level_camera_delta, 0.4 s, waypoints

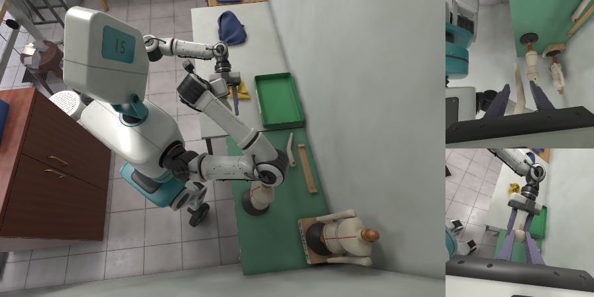R -24 683 499, 25 83 50, 92 -37 14, 26. L 9 799 504, 12 38 -92, 99 3 15, 55. Base. Camera 1950, -2 92 40, 100 2 0

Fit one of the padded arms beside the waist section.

R500500500500500500474 L494478556 B500500500
